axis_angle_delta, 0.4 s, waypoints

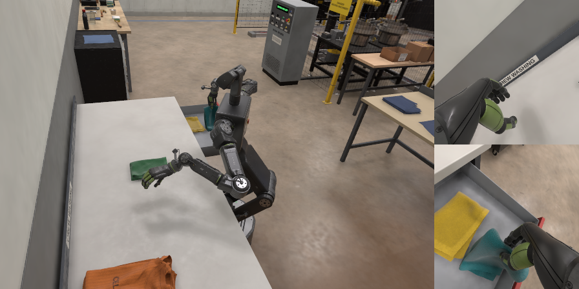R 275 -598 840, -22 35 -91, 49 -77 -42, 7, tips 16 37 124, 20 58 126, 4 59 125, -12 52 122, -28 54 109. L 323 517 961, 35 23 -91, -75 -51 -42, 43, tips 15 -18 124, 21 -76 125, 4 -76 125, -12 -76 121, -28 -79 109. Base. Camera -166 1516 2001, 14 -80 -58, -97 -22 8

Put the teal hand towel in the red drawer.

right position: 3.4 -5.2 -7.8; rotation: 0.75 0.62 0.23 1.2; gripper: 0.0; thumb: 0.1 1.8 -0.7; index: 0.0 -1.2 -0.4; middle: 0.0 -0.6 -0.3; ring: 0.0 0.0 0.0; little: 0.0 0.0 0.0
left position: 0.0 0.0 0.0; gripper: 4.3; thumb: 0.0 0.0 0.0; index: 0.0 0.1 0.0; ring: 0.0 0.1 0.0; little: 0.1 0.0 0.0
